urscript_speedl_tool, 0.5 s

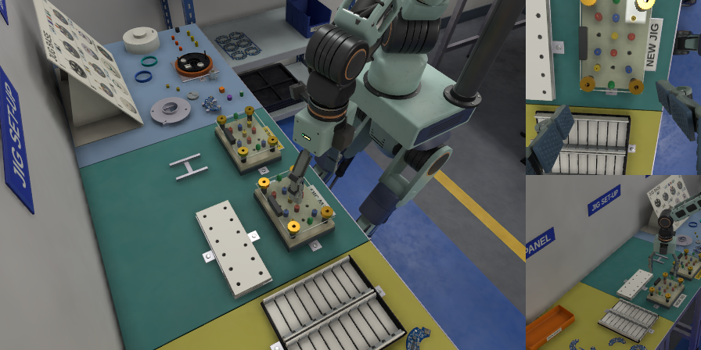R 104 561 457, 0 100 0, 69 0 72, 100. Base. Camera 756, 0 77 64, 100 0 0

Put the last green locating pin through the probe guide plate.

halt
